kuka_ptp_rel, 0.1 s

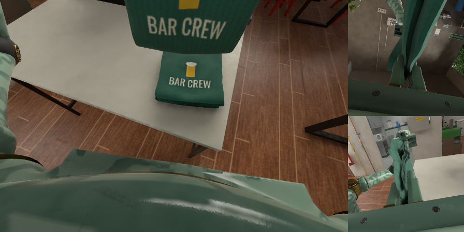R joints 105 45 -54 97 -51 60 -53, 492 -70 493, 0 100 -4, 100 0 0, 8. L joints 90 41 -27 97 153 -79 -4, 487 124 498, 0 -100 -3, 100 0 0, 8. Torso joints 225. Base. Head 8 66. Camera 175 8 435, 40 6 -91, 14 -99 0

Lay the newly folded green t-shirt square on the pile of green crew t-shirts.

R: PTP_REL {A1 0.14, A2 -0.02, A3 -0.04, A4 0.21, A5 -0.06, A6 -0.20, A7 0.28}
R: GRIP(4.9)
L: PTP_REL {A1 -0.07, A2 0.18, A3 0.15, A4 0.19, A5 0.12, A6 0.02, A7 0.03}
L: GRIP(4.7)
SET_base({forward -0.3, left -4.2, turn_left 0.00})
